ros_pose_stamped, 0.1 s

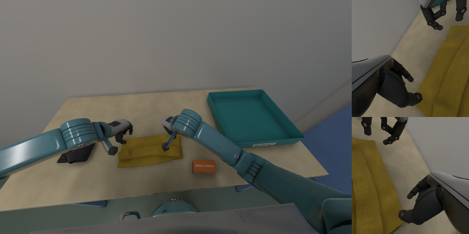R 439 -5 873, 4 -7 -100, 87 49 0, 19, tips 15 23 124, 15 71 126, 6 43 74. L 434 190 876, 3 3 -100, -92 40 -2, 19, tips 15 -23 124, 15 -71 125, 6 -43 74. Base. Head -5 51. Camera 149 -6 1345, 63 -5 -77, -8 -100 0
right_pose: {position: {x: 0.4388, y: -0.0047, z: 0.8735}, orientation: {x: 0.503, y: 0.864, z: -0.018, w: 0.034}}
right_gripper: {position: 0.0189}
right_thumb: {thumb_x: 0.0152, thumb_y: 0.0230, thumb_z: 0.1243}
right_index: {index_x: 0.0154, index_y: 0.0709, index_z: 0.1256}
right_middle: {middle_x: 0.0058, middle_y: 0.0430, middle_z: 0.0742}
left_pose: {position: {x: 0.4339, y: 0.1899, z: 0.8761}, orientation: {x: -0.549, y: 0.835, z: 0.004, w: 0.021}}
left_gripper: {position: 0.0186}
left_thumb: {thumb_x: 0.0151, thumb_y: -0.0233, thumb_z: 0.1243}
left_index: {index_x: 0.0154, index_y: -0.0707, index_z: 0.1253}
left_middle: {middle_x: 0.0064, middle_y: -0.0431, middle_z: 0.0742}
base: {forward: 0.0000, left: 0.0000, turn_left: 0.000}
head: {pan: -0.085, tilt: 0.883}

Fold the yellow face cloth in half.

right_pose: {position: {x: 0.4539, y: -0.0040, z: 0.8703}, orientation: {x: 0.562, y: 0.827, z: -0.020, w: 0.003}}
right_thumb: {thumb_x: 0.0151, thumb_y: 0.0231, thumb_z: 0.1243}
right_index: {index_x: 0.0150, index_y: 0.0710, index_z: 0.1256}
right_middle: {middle_x: 0.0057, middle_y: 0.0431, middle_z: 0.0744}
left_pose: {position: {x: 0.4496, y: 0.1896, z: 0.8725}, orientation: {x: -0.609, y: 0.793, z: 0.014, w: 0.000}}
left_gripper: {position: 0.0183}
left_thumb: {thumb_x: 0.0151, thumb_y: -0.0228, thumb_z: 0.1246}
left_index: {index_x: 0.0153, index_y: -0.0706, index_z: 0.1254}
left_middle: {middle_x: 0.0063, middle_y: -0.0431, middle_z: 0.0742}
base: {forward: 0.0000, left: 0.0001, turn_left: 0.000}
